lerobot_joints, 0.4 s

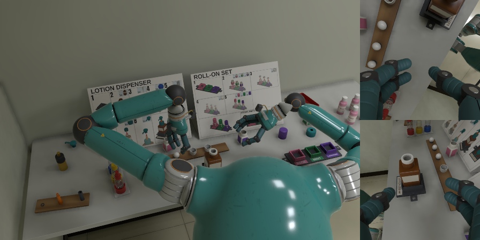R joints 70 54 -29 116 -74 68 -124, 423 -8 170, -12 82 -56, 99 16 1, 73, tips 0 -46 145, 12 45 147, -12 44 147. L joints 99 91 -49 136 113 -95 110, 342 236 187, 0 -2 -100, -80 -60 1, 24, tips 0 21 146, 12 -20 147, -12 -20 147. Torso joints 405. Base. Camera -577 200 1058, 78 2 -63, 1 -100 -3
{"right_j1.pos": 69.8, "right_j2.pos": 53.8, "right_j3.pos": -29.2, "right_j4.pos": 115.9, "right_j5.pos": -73.7, "right_j6.pos": 68.0, "right_j7.pos": -124.4, "right_grip.pos": 58, "right_thumb_x.pos": 0.0, "right_thumb_y.pos": -45.7, "right_thumb_z.pos": 145.1, "right_index_x.pos": 11.5, "right_index_y.pos": 44.6, "right_index_z.pos": 146.6, "right_middle_x.pos": -11.5, "right_middle_y.pos": 44.5, "right_middle_z.pos": 146.6, "left_j1.pos": 99.1, "left_j2.pos": 90.7, "left_j3.pos": -48.9, "left_j4.pos": 136.2, "left_j5.pos": 113.4, "left_j6.pos": -95.5, "left_j7.pos": 110.1, "left_grip.pos": 19, "left_thumb_x.pos": 0.0, "left_thumb_y.pos": 21.3, "left_thumb_z.pos": 145.7, "left_index_x.pos": 11.5, "left_index_y.pos": -20.3, "left_index_z.pos": 146.7, "left_middle_x.pos": -11.5, "left_middle_y.pos": -20.3, "left_middle_z.pos": 147.1, "t1.pos": 404.7, "forward.pos": 0.0, "left.pos": 0.0, "turn_left.pos": 0.0}

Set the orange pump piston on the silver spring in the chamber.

{"right_j1.pos": 69.8, "right_j2.pos": 53.8, "right_j3.pos": -29.2, "right_j4.pos": 115.9, "right_j5.pos": -73.8, "right_j6.pos": 68.0, "right_j7.pos": -124.4, "right_grip.pos": 59, "right_thumb_x.pos": 0.0, "right_thumb_y.pos": -45.9, "right_thumb_z.pos": 145.1, "right_index_x.pos": 11.5, "right_index_y.pos": 44.9, "right_index_z.pos": 146.6, "right_middle_x.pos": -11.5, "right_middle_y.pos": 44.8, "right_middle_z.pos": 146.6, "left_j1.pos": 88.7, "left_j2.pos": 116.1, "left_j3.pos": -49.0, "left_j4.pos": 137.4, "left_j5.pos": 115.8, "left_j6.pos": -86.0, "left_j7.pos": 85.4, "left_grip.pos": 19, "left_thumb_x.pos": 0.0, "left_thumb_y.pos": 21.4, "left_thumb_z.pos": 145.7, "left_index_x.pos": 11.5, "left_index_y.pos": -20.1, "left_index_z.pos": 146.7, "left_middle_x.pos": -11.5, "left_middle_y.pos": -20.4, "left_middle_z.pos": 147.1, "t1.pos": 404.6, "forward.pos": -0.1, "left.pos": 0.2, "turn_left.pos": 0.0}
